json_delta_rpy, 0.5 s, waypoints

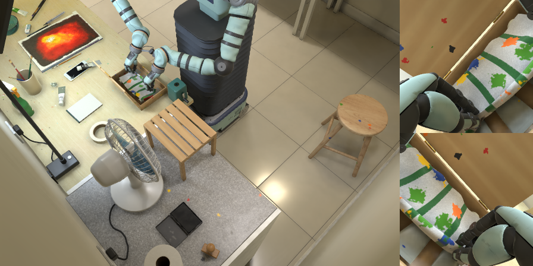R 480 -95 788, 0 0 -100, 100 -1 0, 0, tips 12 33 105, 18 42 105, 3 41 105. L 482 55 788, 0 0 -100, -100 1 0, 0, tips 12 -33 105, 18 -43 105, 4 -41 105. Base. Camera 1027 1017 2171, -34 -38 -86, -73 69 -1

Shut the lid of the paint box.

{"right": {"position": {"x": 0.3, "y": -0.1, "z": 2.1}, "grip": 0.31, "thumb": {"thumb_x": 0.0, "thumb_y": -13.6, "thumb_z": -0.6}, "index": {"index_x": -1.1, "index_y": 15.4, "index_z": 0.1}, "middle": {"middle_x": 0.0, "middle_y": 17.4, "middle_z": 0.2}}, "left": {"position": {"x": -0.2, "y": 0.4, "z": 2.0}, "grip": 0.31, "thumb": {"thumb_x": 0.5, "thumb_y": 13.1, "thumb_z": -1.1}, "index": {"index_x": 0.0, "index_y": -16.2, "index_z": -0.5}, "middle": {"middle_x": -0.5, "middle_y": -17.4, "middle_z": -0.1}}}
